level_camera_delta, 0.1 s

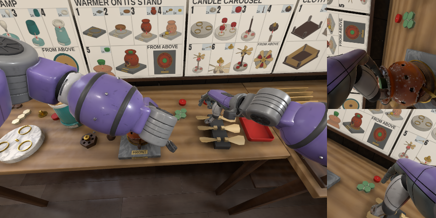R 151 404 349, -28 95 14, -19 -20 96, 39, tips 15 9 124, 14 84 126, 7 43 74, -10 40 66. L -93 407 322, -64 73 23, -32 2 -95, 15, tips 15 -26 124, 15 -67 126, 6 -45 63, -10 -43 56. Base. Head 0 48. Camera 737, 0 74 67, 100 0 0

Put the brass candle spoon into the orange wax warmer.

R500500500500500500499t500500500i500500500m500500499r500500500 L500500500500500500501t500501500i500499500m500500500r500502500 B500500500 E500500
